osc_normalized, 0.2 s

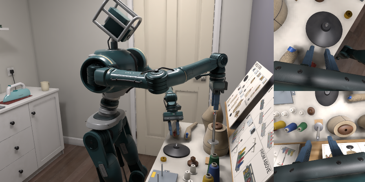R 572 -80 1093, -1 0 -100, -21 98 0, 46. L 359 56 861, 22 -48 -85, -91 -42 0, 30. Base. Camera 607 -1141 1437, -36 90 -26, 93 36 -2

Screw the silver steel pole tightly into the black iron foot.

[0.000, 0.000, 0.000, 0.000, 0.000, 0.000, 0.16, 0.000, 0.000, 0.000, 0.000, 0.000, 0.000, 0.46, 0.000, 0.000, 0.000]
